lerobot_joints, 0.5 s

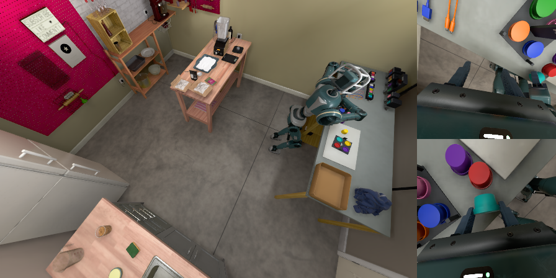R joints 88 -21 -106 87 -100 96 -21, 315 117 37, 26 -30 -92, -76 -65 -1, 54. L joints 78 79 -70 120 93 -98 44, 364 347 151, 0 -1 -100, 4 -100 1, 69. Torso joints 400. Base. Camera -783 -1209 1476, -15 39 -91, 96 28 -4
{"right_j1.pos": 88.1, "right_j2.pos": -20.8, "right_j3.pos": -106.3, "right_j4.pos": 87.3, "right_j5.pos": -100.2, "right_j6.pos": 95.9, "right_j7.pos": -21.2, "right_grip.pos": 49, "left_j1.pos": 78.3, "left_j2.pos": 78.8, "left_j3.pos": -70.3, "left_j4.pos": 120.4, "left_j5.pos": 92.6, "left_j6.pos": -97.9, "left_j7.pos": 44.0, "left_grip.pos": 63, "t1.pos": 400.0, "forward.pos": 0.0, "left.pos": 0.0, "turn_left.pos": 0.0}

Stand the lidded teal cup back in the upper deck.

{"right_j1.pos": 91.6, "right_j2.pos": -9.4, "right_j3.pos": -96.3, "right_j4.pos": 98.7, "right_j5.pos": -96.7, "right_j6.pos": 94.1, "right_j7.pos": -16.8, "right_grip.pos": 40, "left_j1.pos": 78.3, "left_j2.pos": 78.8, "left_j3.pos": -70.3, "left_j4.pos": 120.4, "left_j5.pos": 92.6, "left_j6.pos": -97.9, "left_j7.pos": 44.0, "left_grip.pos": 63, "t1.pos": 400.0, "forward.pos": 0.1, "left.pos": 0.2, "turn_left.pos": 0.0}
